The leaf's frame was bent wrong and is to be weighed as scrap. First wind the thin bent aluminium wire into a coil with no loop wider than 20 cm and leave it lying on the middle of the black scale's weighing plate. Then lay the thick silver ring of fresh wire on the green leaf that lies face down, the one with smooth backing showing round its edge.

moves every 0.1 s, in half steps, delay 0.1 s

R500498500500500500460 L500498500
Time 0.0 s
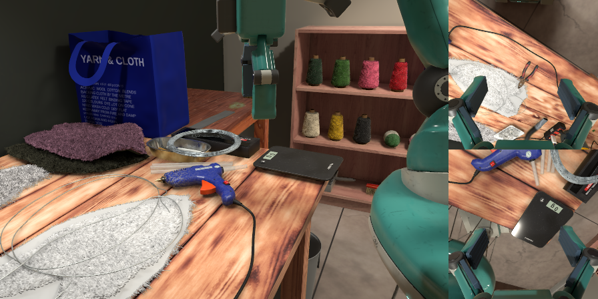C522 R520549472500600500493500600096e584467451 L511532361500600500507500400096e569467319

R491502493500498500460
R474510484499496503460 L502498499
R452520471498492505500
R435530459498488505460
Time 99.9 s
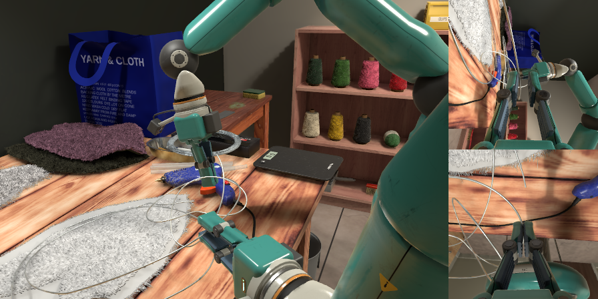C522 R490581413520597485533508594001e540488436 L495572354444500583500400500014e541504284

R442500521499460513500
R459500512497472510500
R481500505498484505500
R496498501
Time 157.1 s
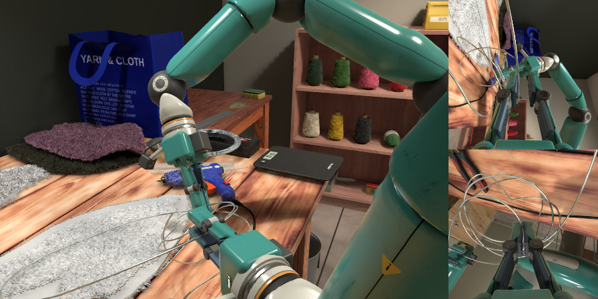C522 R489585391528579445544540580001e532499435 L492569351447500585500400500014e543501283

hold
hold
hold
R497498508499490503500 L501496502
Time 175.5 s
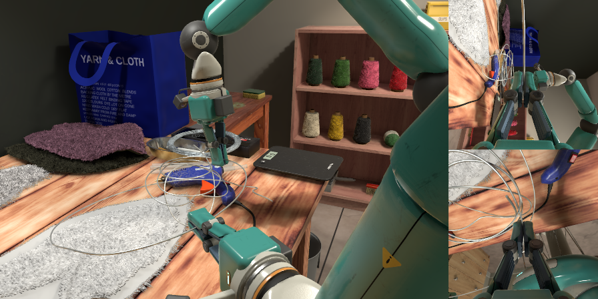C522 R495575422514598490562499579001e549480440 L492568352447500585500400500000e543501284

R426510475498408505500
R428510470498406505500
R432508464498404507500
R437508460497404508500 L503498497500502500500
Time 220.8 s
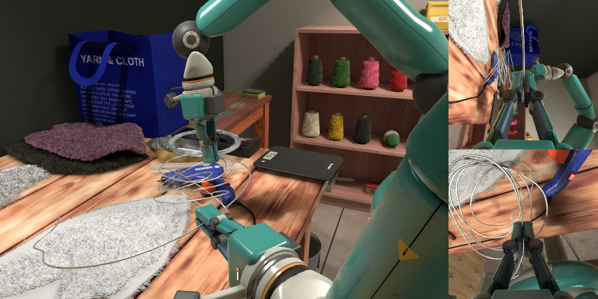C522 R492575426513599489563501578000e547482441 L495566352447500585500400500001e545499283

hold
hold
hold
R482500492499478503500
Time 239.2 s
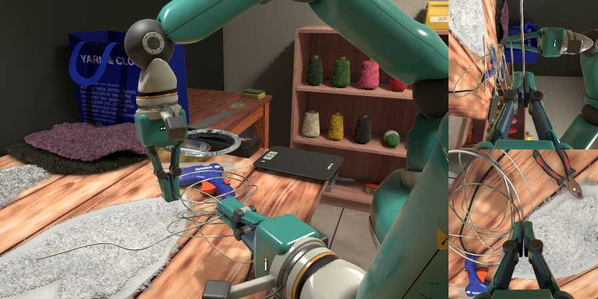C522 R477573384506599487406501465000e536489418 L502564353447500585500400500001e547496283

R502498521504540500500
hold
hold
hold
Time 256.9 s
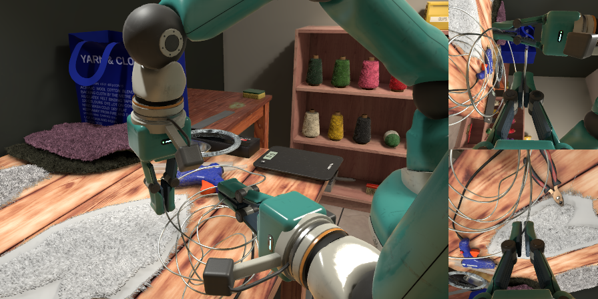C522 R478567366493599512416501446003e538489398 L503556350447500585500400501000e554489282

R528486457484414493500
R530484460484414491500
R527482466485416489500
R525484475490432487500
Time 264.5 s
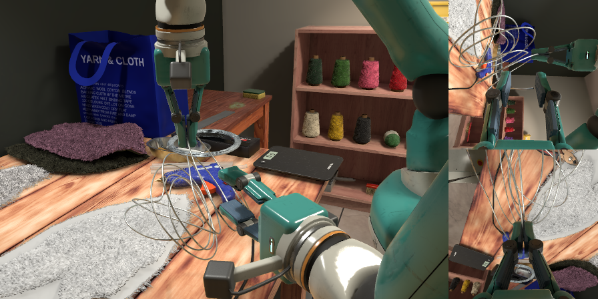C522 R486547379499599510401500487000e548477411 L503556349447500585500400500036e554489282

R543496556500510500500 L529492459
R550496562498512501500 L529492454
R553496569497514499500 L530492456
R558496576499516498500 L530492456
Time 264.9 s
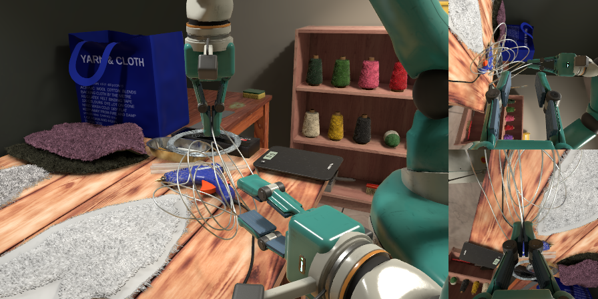C522 R497547393499600509400500495000e556471421 L509555340447500585500400500036e560487276

R561496579500518500500 L529492454
R564496580500520500500 L529492454
R565496584500520500500 L528494457
R564498587500518500500 L523494465
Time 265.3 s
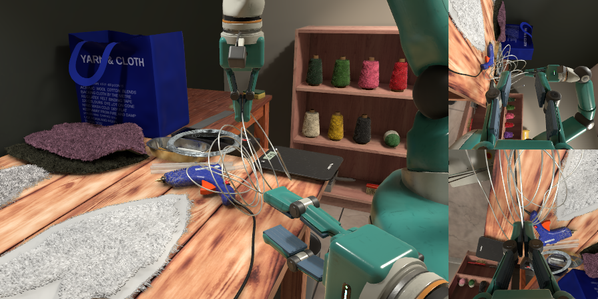C522 R508547408500600508400500508000e570465433 L515554331447500585500400500036e568485270

R566498586501518497500 L517494476
R566500586501520497500 L508496488
R563502585500520500500
R563504585500520500500
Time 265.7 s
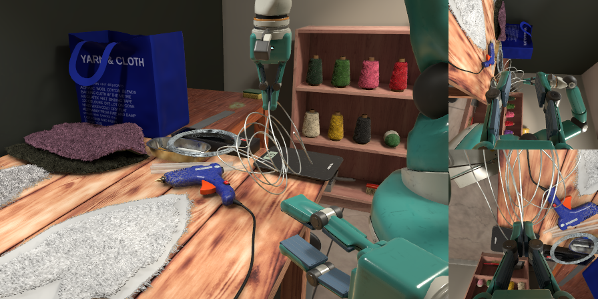C522 R525548430502600508403500524000e586463443 L519553325447500585500400500036e572485268

R566506586501518497500
R566508586501518497500
R563510585502518499500
R561512585502518499500
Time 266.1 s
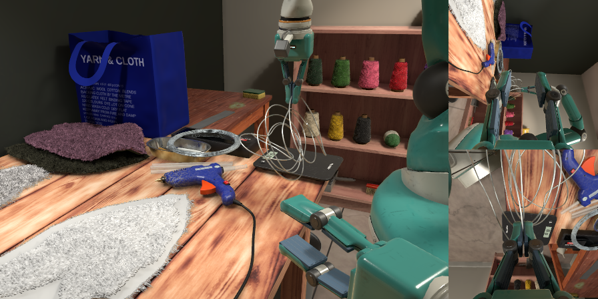C522 R539550449503600507408500538000e601462445 L519553325447500585500400500036e572485268

R563514585502518499500
R560514582500518500500
R557514579499516498500
R553512574501512497500
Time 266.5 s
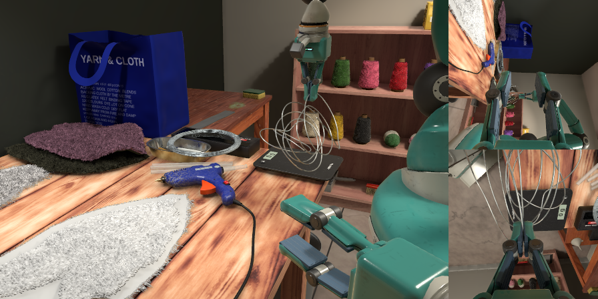C522 R551553464503600506413500549000e609461441 L519553325447500585500400500036e572485268

R548512567502510499500
R542512559502508499500
R537514550502506499500
R530514544
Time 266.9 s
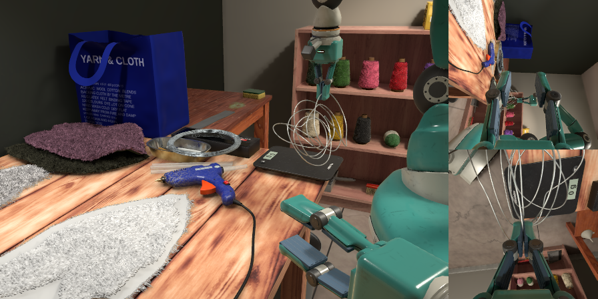C522 R563557480505600505418501557000e608460439 L519553325447500585500400500036e572485268

R526510539
R521508532
R516508524
R509504512
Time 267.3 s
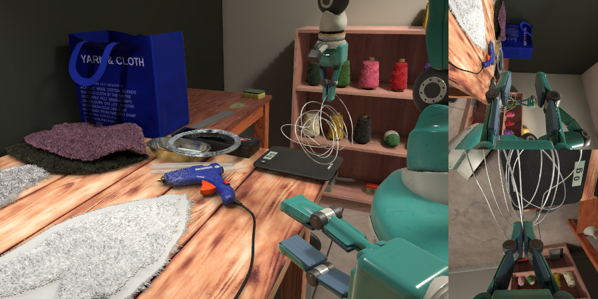C522 R568560488505600506418501557000e605460440 L519553325447500585500400500036e572485268

hold
hold
hold
hold
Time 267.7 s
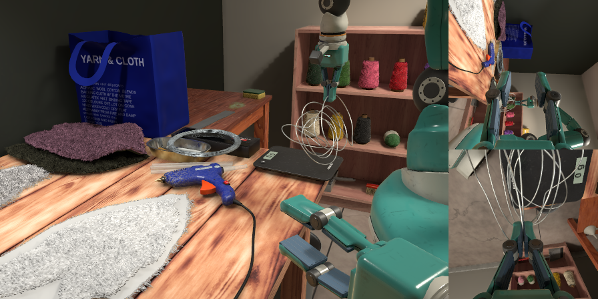C522 R569560489505600506418500557000e604460440 L519553325447500585500400500036e572485268

hold
hold
hold
hold
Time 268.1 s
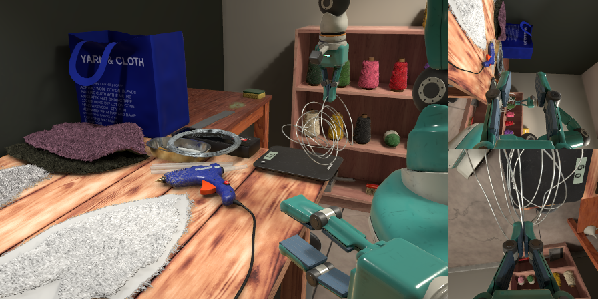C522 R569560489505600506418500557000e604460440 L519553325447500585500400500036e572485268

hold
hold
hold
hold
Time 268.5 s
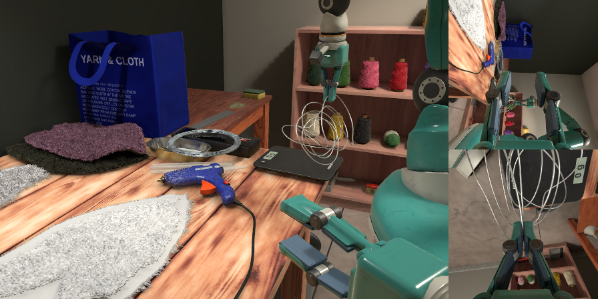C522 R569560489505600506418500557000e604460440 L519553325447500585500400500036e572485268

hold
hold
hold
hold
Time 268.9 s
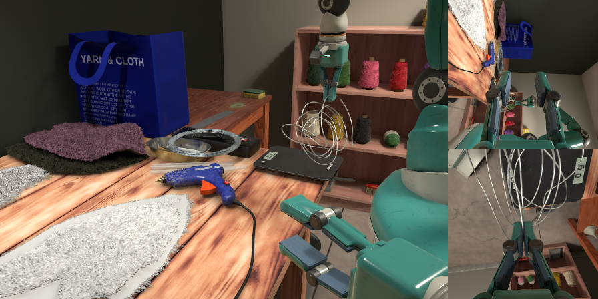C522 R569560489505600506418500557000e604460440 L519553325447500585500400500036e572485268

hold
R501508504
R500518506502502499500
R497520508
R493520509501500502500
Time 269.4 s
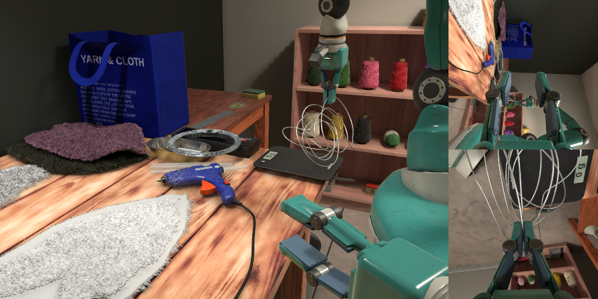C522 R569562489505600506418500558000e603461442 L519553325447500585500400500036e572485268

R490520513
R484520515
R479522517
R476522520
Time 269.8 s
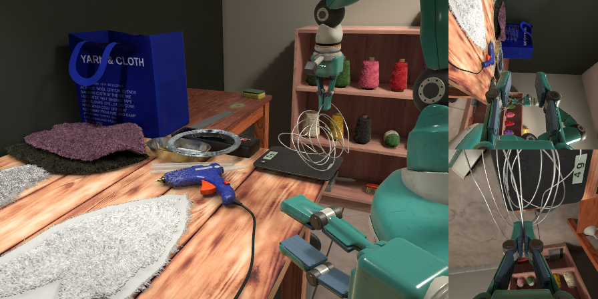C522 R567567492505600507418500558000e600463447 L519553325447500585500400500036e572485268

R474522521
R472524522
R472526522
R474524521
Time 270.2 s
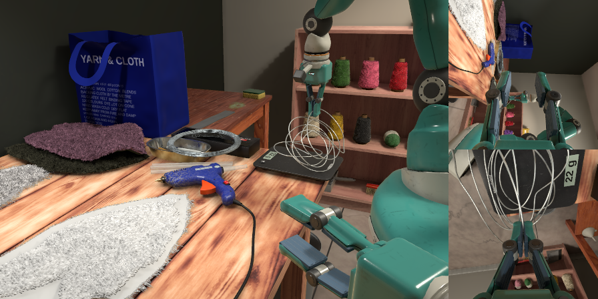C522 R561573497505600507418500558000e594466454 L519553325447500585500400500036e572485268

R475524518
R479524517
R481522516
R482520514
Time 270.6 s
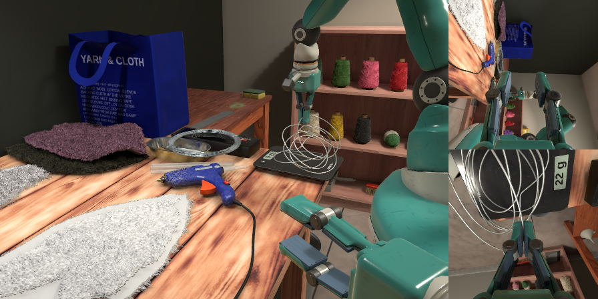C522 R555579501505600507419500558000e588471460 L519553325447500585500400500036e572485268

R485520512
R487518511
R492510507
hold
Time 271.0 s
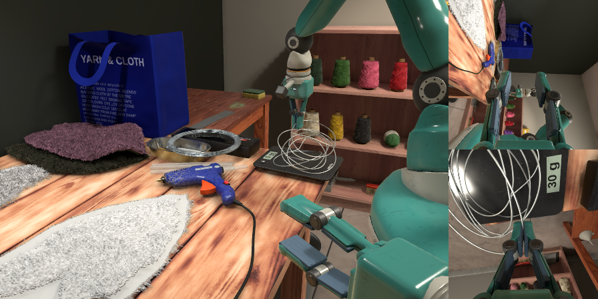C522 R551584504505600507418500558000e585474465 L519553325447500585500400500036e572485268

hold
R501498497500500500515
R501498497
R501490497500498500500
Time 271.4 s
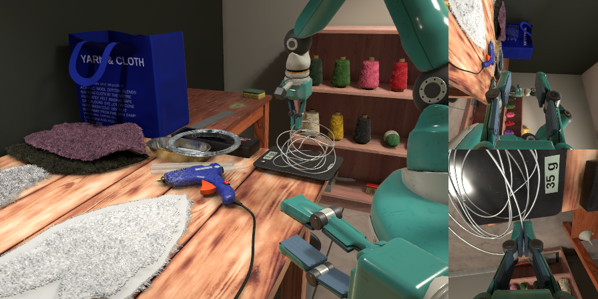C522 R551585504505600507419500558003e584475465 L519553325447500585500400500036e572485268

R499480498
R499472498
R499468498
R497468499
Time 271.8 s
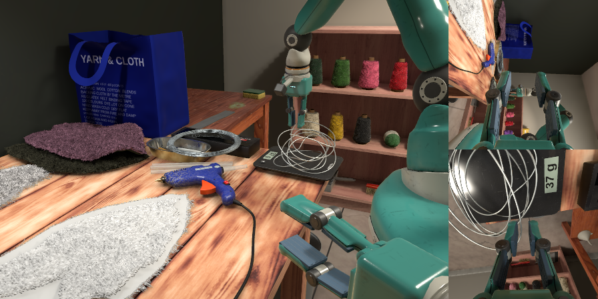C522 R551581504505600507418500557015e585473463 L519553325447500585500400500036e572485268

R495468498
R490470497
R488474496
R495484498
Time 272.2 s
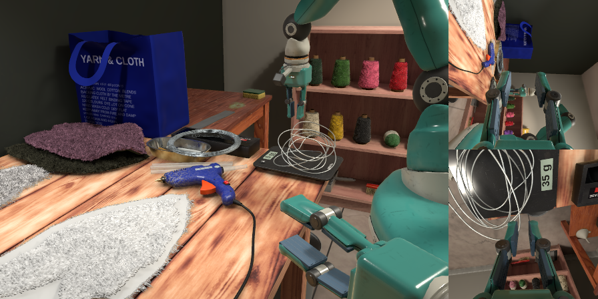C522 R550575503504600507418500557015e587471460 L519553325447500585500400500036e572485268

hold
R500498500
hold
hold
hold
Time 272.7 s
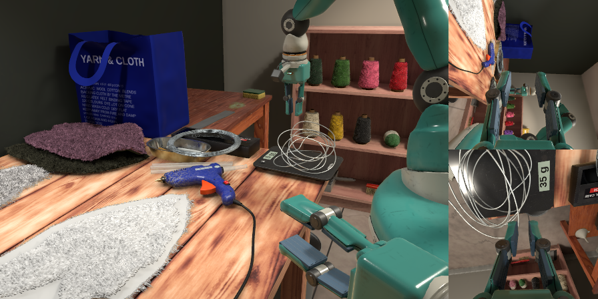C522 R549573503505600507418500557015e587470460 L519553325447500585500400500036e572485268

R477498496499500498528
R450498492497502499500
R434500490
R428502487500504500500
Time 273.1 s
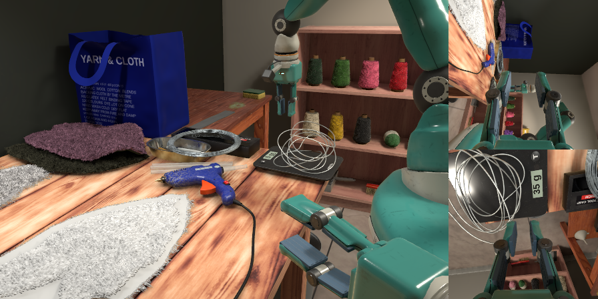C522 R541573502505600506419501558024e584472461 L519553325447500585500400500036e572485268

R423506485499510503500
R416510483498514505500
R412514485496520506500
R412516485494526507500
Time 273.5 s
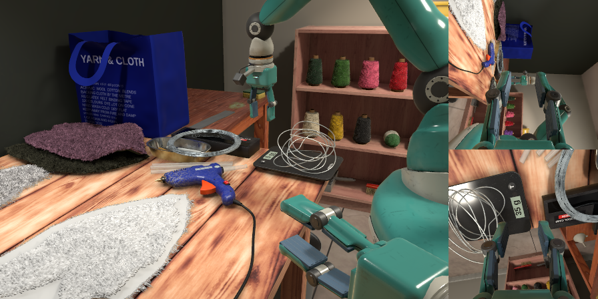C522 R523575498504600504424500565043e574477464 L519553325447500585500400500036e572485268

R419518485493524505500
R424520487495520504500
R434520490498514505500
R446520489499508503500
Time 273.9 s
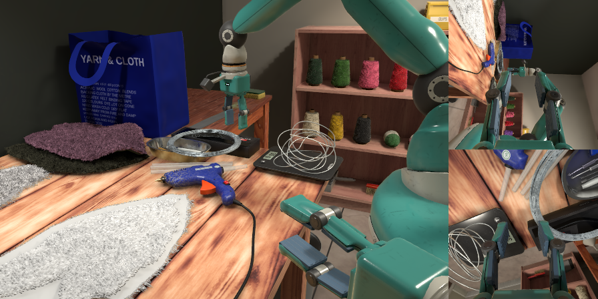C522 R507579495502600500435501576043e562486466 L519553325447500585500400500036e572485268

R469510493
R491502499
R501496502501500502500
hold
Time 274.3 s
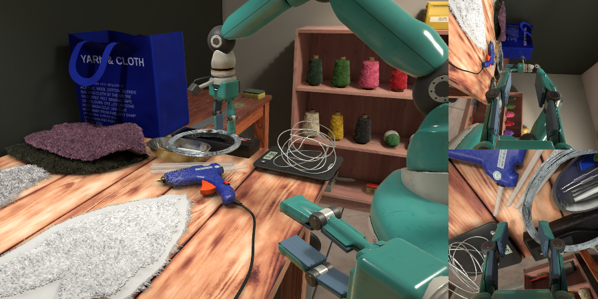C522 R500582494501600500438501578043e557491466 L519553325447500585500400500036e572485268

hold
hold
R499524503501500502500
R498552505
R500562504
